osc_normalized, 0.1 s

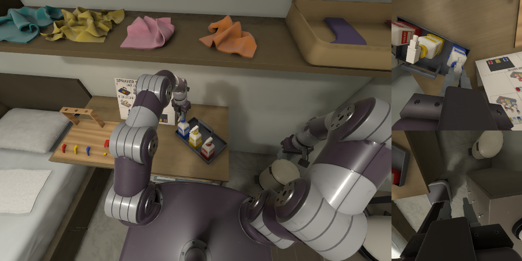R 329 -360 282, 0 0 -100, 0 -100 0, 31. L 555 149 223, 0 1 -100, 43 90 0, 16. Base. Camera 13 7 909, 55 6 -84, 11 -99 0

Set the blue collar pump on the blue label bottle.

[0.000, 0.000, 0.000, 0.000, 0.000, 0.000, 0.35, 0.001, -0.002, -0.012, 0.000, 0.000, 0.000, 1.00, 0.000, 0.000, 0.000]
